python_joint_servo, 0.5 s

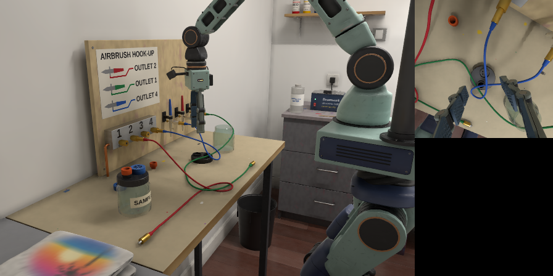R joints -13 32 -4 101 2 47 -42, 520 87 128, 0 -1 -100, 77 -63 0, 67. Torso joints 378. Base. Camera -136 971 407, 55 -79 -29, -82 -57 0
arm.servo_j([-0.227, 0.556, -0.061, 1.763, 0.033, 0.829, -0.733])
arm.gripper.move(0.067)
torso.move(0.378)
base.move(0.000, 0.000, 0.000)

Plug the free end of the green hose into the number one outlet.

arm.servo_j([-0.189, 0.673, -0.011, 1.776, 0.001, 0.692, -0.886])
arm.gripper.move(0.038)
